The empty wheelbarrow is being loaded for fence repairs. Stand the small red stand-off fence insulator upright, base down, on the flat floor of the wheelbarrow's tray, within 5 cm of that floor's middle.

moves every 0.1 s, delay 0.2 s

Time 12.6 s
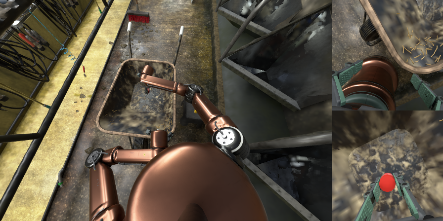C569 R460723389483599504528501596038e549651341 L497690267500600500578500562138e418657243

R500520500
hold
hold
hold
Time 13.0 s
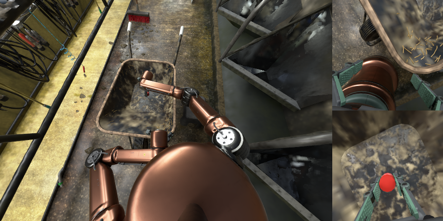C569 R458733389483598505528500596038e543655337 L497690267500600500578500562138e418657243

hold
R500507500
R500515500
R500523500
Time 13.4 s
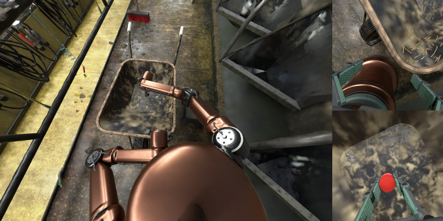C569 R458734389483598505528500596038e543655337 L497690267500600500578500562138e418657243

R500524500
R500522500
R500519499
R501514500
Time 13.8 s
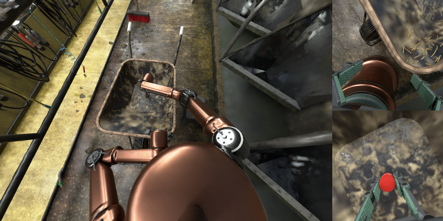C569 R458741389483598505528500596038e541657335 L497690267500600500578500562138e418657243

R500510500
R500505500
hold
hold
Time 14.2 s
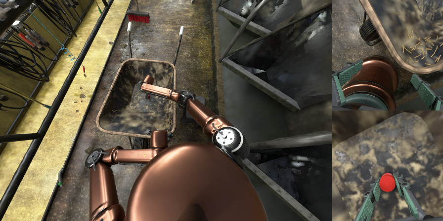C569 R458746390483598505528500596039e538658333 L497690267500600500578500562138e418657243

R501502500500500500517
hold
hold
hold
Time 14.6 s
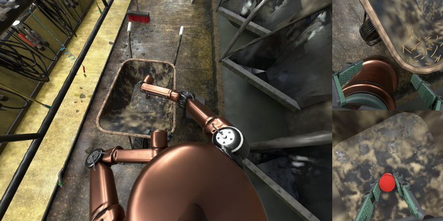C569 R458746390483598505528500596041e538658333 L497690267500600500578500562138e418657243

hold
R500500499
R500499499500500500540
R500490499500500500540
